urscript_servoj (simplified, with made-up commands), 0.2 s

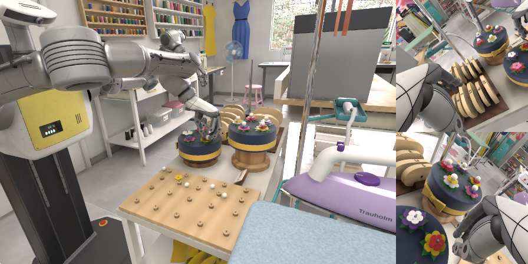R joints 105 16 -84 78 -110 71 -101, 589 198 144, -1 -1 -100, 98 19 -1, 7, tips 16 37 134, 25 60 135, 6 61 135, -11 46 60. L joints -10 78 50 114 -94 96 -168, 403 502 270, 0 0 -100, -100 0 0, 104, tips 9 10 133, 25 -112 135, 6 -113 135, -11 -113 131. Torso joints 581. Base. Camera 831 -468 452, -36 85 -38, 93 37 -5
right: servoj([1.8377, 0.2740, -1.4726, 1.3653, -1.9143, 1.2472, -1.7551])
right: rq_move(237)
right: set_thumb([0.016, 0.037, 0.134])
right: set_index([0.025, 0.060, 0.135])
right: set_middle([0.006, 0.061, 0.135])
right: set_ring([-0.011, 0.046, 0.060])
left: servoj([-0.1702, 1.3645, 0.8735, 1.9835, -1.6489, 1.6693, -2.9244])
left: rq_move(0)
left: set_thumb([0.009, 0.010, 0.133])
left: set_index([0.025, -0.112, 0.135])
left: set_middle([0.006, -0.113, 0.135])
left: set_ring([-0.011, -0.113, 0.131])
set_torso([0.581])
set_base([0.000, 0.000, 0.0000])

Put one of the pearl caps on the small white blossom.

right: servoj([1.8746, 0.1462, -1.4467, 1.2018, -1.8940, 1.2567, -1.7922])
right: rq_move(255)
right: set_thumb([0.016, 0.048, 0.131])
right: set_index([0.024, 0.054, 0.133])
right: set_middle([0.006, 0.055, 0.133])
left: servoj([-0.1698, 1.3643, 0.8739, 1.9841, -1.6481, 1.6693, -2.9235])
set_base([0.000, 0.000, -0.0001])
